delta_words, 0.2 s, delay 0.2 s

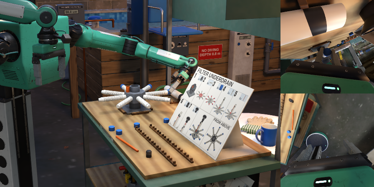R -308 343 1373, 0 100 0, -48 0 -88, 110. L 152 604 2100, -60 55 -59, 32 -51 -80, 26. Base. Camera 698, 0 28 96, 100 1 0

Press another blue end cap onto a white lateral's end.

R right 2 away 1 L left 14 down 5 near 7 tipaway 0 close 26 B501501500
